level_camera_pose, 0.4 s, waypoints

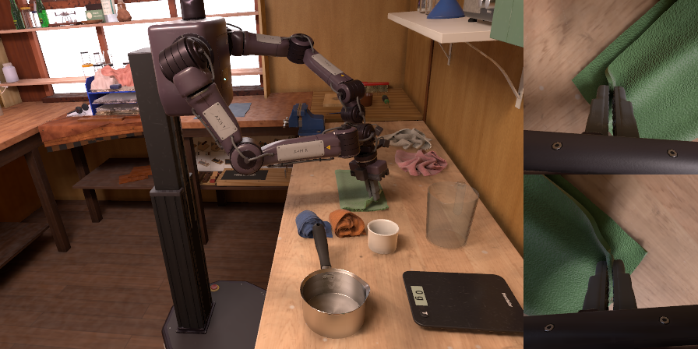R 312 594 1083, 22 97 -3, 60 -16 -78, 4. L 336 593 1308, 22 97 -3, -76 16 -63, 4. Base. Camera 1514, -3 42 91, 100 7 0
R578649521522597497560484422004 L584648577522597497424516437004 B500500500

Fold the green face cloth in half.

R580652520517599498561488422002 L586652577517599498423512437002
